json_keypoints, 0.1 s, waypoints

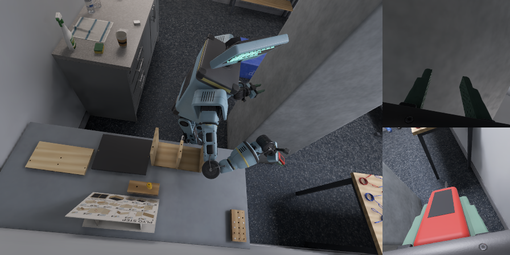R 493 -397 1122, 76 0 -65, 0 -100 0, 42. L 398 179 1077, 82 57 1, -57 82 1, 44. Base. Camera -86 -877 2058, 3 50 -87, 97 20 15
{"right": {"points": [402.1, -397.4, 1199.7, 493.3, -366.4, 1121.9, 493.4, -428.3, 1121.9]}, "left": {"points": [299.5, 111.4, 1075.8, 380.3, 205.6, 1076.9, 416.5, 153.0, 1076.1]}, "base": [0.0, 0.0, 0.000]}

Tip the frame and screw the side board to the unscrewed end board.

{"right": {"points": [396.4, -438.7, 1193.1, 479.5, -415.0, 1105.9, 477.0, -466.8, 1104.9]}, "left": {"points": [299.7, 111.4, 1075.4, 380.6, 205.7, 1076.5, 416.7, 153.0, 1075.7]}, "base": [-0.1, 0.0, 0.000]}
